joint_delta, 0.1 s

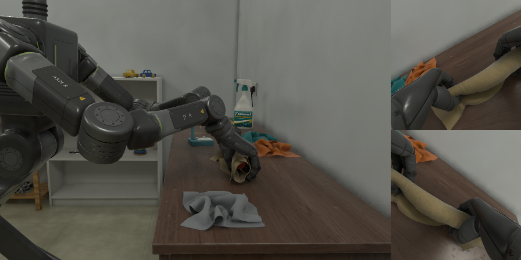R joints 57 25 -60 82 35 -65 47, 601 -92 815, -1 12 -99, 100 9 0, 12, tips 17 34 122, 21 65 124, 4 57 124, -12 66 121, -28 60 109. L joints 47 16 -42 85 23 -74 45, 595 66 829, 1 -21 -98, -100 -2 0, 3, tips 15 -35 124, 21 -53 125, 4 -53 125, -13 -48 122, -28 -50 110. Torso joints 277. Base. Camera 429 -964 1108, 5 98 -18, 100 -4 1

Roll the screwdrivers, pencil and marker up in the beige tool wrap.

R499500500499501502498488t500511497i500488498m501493498r500498500l500497500 L500500500499500500500497t501493498i500504498m501501500r500500500l500500500 B500500500
